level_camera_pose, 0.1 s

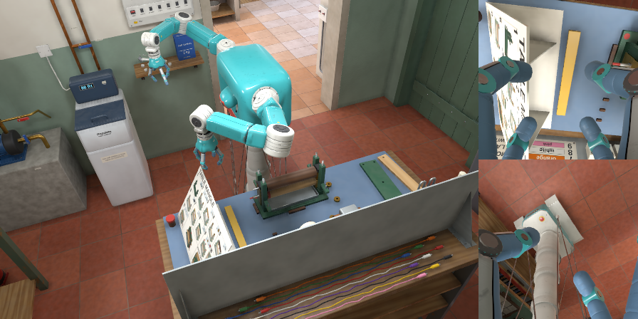R -494 937 1702, 0 100 2, 86 -1 51, 45, tips 0 -29 123, 93 0 112, 0 29 123, -93 0 111. L -197 962 1055, 0 100 0, 34 0 94, 62, tips 0 37 123, 37 0 123, 0 -37 123, -37 0 123. Base. Camera 1292, -6 67 74, 100 8 0
R376734675500600502586499551045t500500500i500500500m500500500r500500500 L451740514500600500534500594062t500500500i500500500m500500500r500500500 B500500500

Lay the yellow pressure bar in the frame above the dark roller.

R376735675500600502586499551045i504500496r496500496 L450741514500600500534500594062 B465500500
